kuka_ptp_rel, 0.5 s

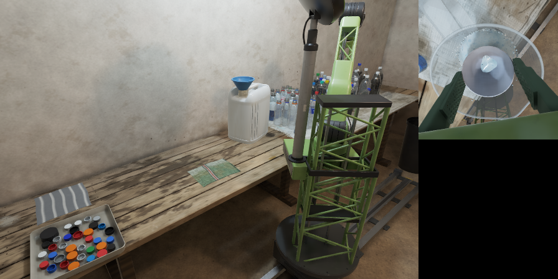R joints 19 33 133 0 15 -14, 601 -188 862, -1 0 -100, -8 -100 0, 76. Torso joints 604. Base. Camera -1262 502 1569, 89 11 -43, 10 -99 -4

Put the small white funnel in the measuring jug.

PTP_REL {A1 0.01, A2 4.00, A3 0.85, A4 -0.17, A5 -4.87, A6 0.17}
GRIP(70.2)
